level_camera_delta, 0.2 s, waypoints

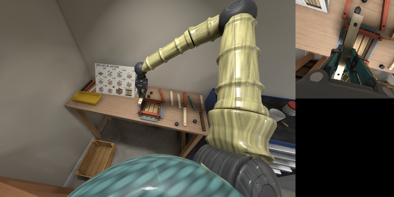R -43 593 614, 0 100 0, 97 0 -22, 21. Base. Head -27 46. Camera 782, 0 72 69, 100 0 0

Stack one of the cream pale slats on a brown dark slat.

R499506500500500500479 B500500500
